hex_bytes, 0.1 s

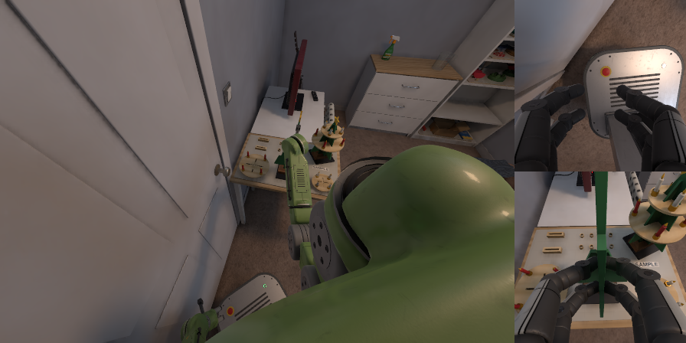R 179 609 612, 19 68 71, 97 -2 -25, 0, tips 18 -6 145, 18 9 146, -18 8 145, -18 -7 146. L -213 1092 -59, 5 100 8, 91 -8 42, 39, tips 18 28 147, 18 -28 147, -18 -28 147, -18 28 147. Base. Head -31 53. Camera 1642, 0 80 60, 100 0 0

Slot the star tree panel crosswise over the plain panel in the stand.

7FC7FC80B800800800FFF800800800800800800800800800800800800800800800800800800AF8800800800800800800800800800800800800800800800800800
